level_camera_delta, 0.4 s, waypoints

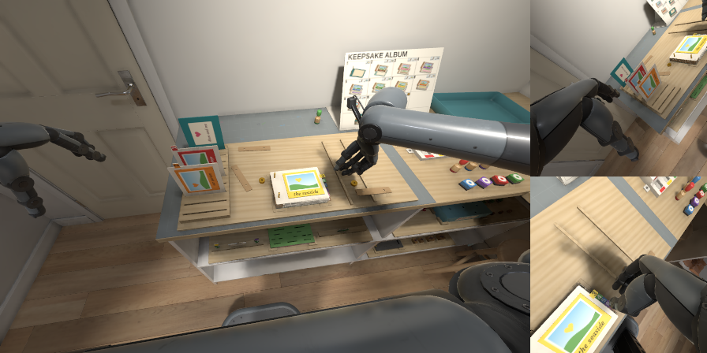R 237 467 399, -55 83 -11, 81 56 20, 14, tips 17 31 123, 25 62 124, 6 62 124, -13 40 67. L -336 266 203, -1 100 0, -21 0 -98, 96, tips 17 13 122, 29 -106 123, 6 -107 125, -18 -107 121. Base. Head -8 52. Camera 573, 0 79 62, 100 0 0

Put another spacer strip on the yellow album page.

R537494499516453478501t500499500i500500500m500500500r500500500 L500500500t500500500i500500500m500500500r500500500 B500500500
